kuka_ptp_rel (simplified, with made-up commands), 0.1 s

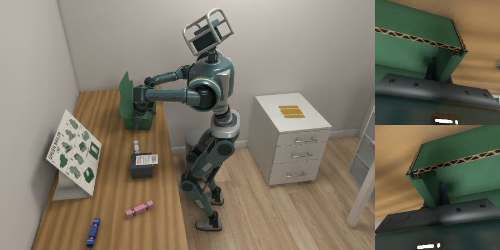R joints 45 39 -58 97 46 -82 43, 511 -196 20, 28 3 -96, -8 100 0, 9. L joints 94 12 -126 92 73 -54 94, 490 43 20, 29 2 -96, -8 100 -1, 10. Torso joints 385. Base. Camera -89 1559 1119, 13 -81 -56, -99 -16 -1

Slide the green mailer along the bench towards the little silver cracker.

R: PTP_REL {A1 0.22, A2 -2.35, A3 -0.83, A4 0.49, A5 -1.49, A6 -1.65, A7 2.60}
R: GRIP(8.0)
L: PTP_REL {A1 0.30, A2 3.71, A3 -0.30, A4 2.77, A5 -1.97, A6 0.30, A7 -0.72}
L: GRIP(8.0)
